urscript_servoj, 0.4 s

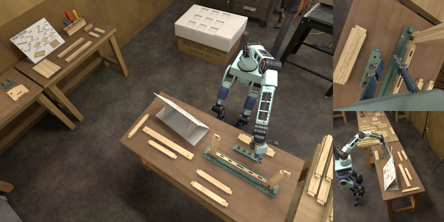R joints -30 60 -13 64 30 47 60, 655 319 111, 13 26 -96, 80 54 25, 36. Torso joints 364. Base. Camera 1247 165 1353, -42 -37 -83, -53 84 -11
servoj([-0.5153, 1.0480, -0.2266, 1.1149, 0.5253, 0.8247, 1.0497])
rq_move(189)
set_torso([0.364])
set_base([0.000, 0.000, 0.0000])

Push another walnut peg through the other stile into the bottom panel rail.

servoj([-0.2451, 0.9748, -0.0909, 1.2981, 0.7344, 0.8718, 0.9820])
